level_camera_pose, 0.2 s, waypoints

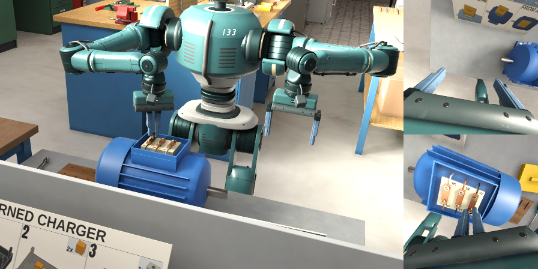R -112 584 1212, 0 100 0, -97 0 -25, 9. L 265 525 1101, -1 100 0, -95 -1 31, 110. Base. Camera 850, 2 44 90, 100 -5 0
R472646553500600500403500475009 L566631525499600500405499531110 B500500500

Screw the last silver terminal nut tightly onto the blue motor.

R472647553500600500403500475000
